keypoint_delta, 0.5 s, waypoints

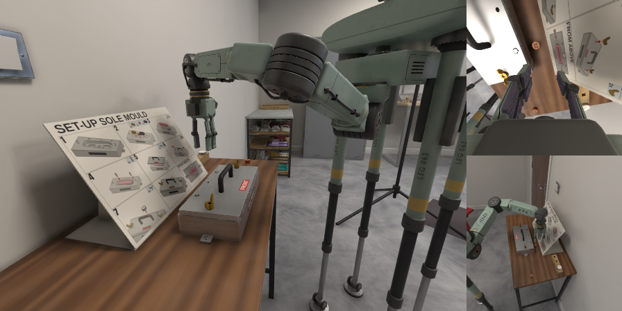R -107 166 690, 0 100 0, -86 1 50, 47. Base. Camera 1109, -1 29 96, 100 4 0

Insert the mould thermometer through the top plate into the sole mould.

R460541695499501502498501501 B500500500
